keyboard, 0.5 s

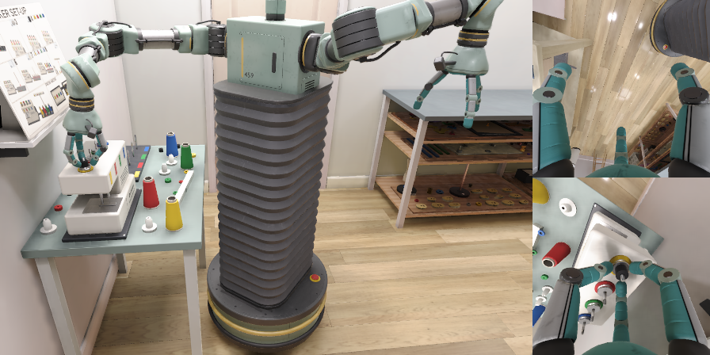R -492 457 957, -14 99 -2, -98 -14 -13, 28, tips 0 -22 147, 19 11 146, -19 11 147. L 457 259 876, 0 100 0, -85 0 53, 142, tips 0 82 147, 71 -41 147, -71 -41 147. Base. Camera 698, 2 46 89, 100 -3 0

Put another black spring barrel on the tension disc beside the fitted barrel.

R> a9 r41 w43 k1 e1 j3 z3
